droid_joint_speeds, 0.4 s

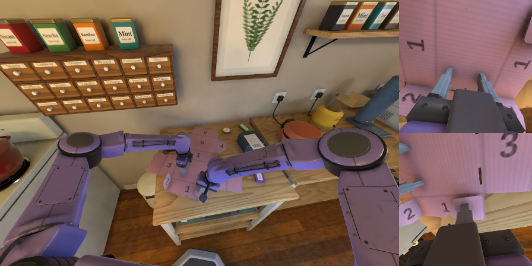R joints 109 11 49 107 -69 -39 100, 406 38 26, 3 30 -95, -9 -95 -30, 0. L joints 93 33 64 90 -65 -78 -18, 524 145 15, 0 0 -100, -99 11 0, 60. Torso joints 780. Base. Camera 130 11 661, 72 10 -69, 13 -99 0

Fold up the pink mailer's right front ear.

[0.05, -0.11, 0.06, -0.09, 0.23, -0.20, -0.01, 1.00, 0.00, 0.00, 0.00, -0.01, 0.00, 0.00, -0.01, 0.36, 0.000, 0.000, 0.000, 0.000]
